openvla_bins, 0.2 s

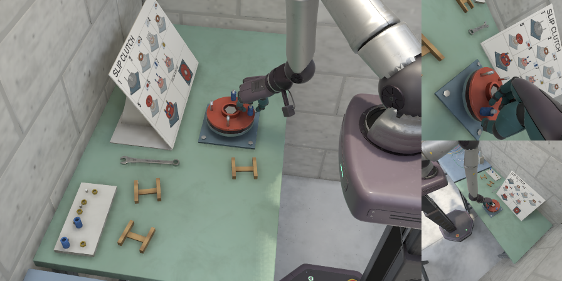R 118 -93 1362, 4 36 93, -100 0 4, 15, tips 15 26 125, 15 68 125, 6 44 73, -10 40 66, -22 39 59. Base. Camera 1875, 0 -69 -73

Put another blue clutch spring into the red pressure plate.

115 125 109 125 120 127 41 128 128 128 128 128 128 128 128 129 128 128 128 128 128 128 128 128 128
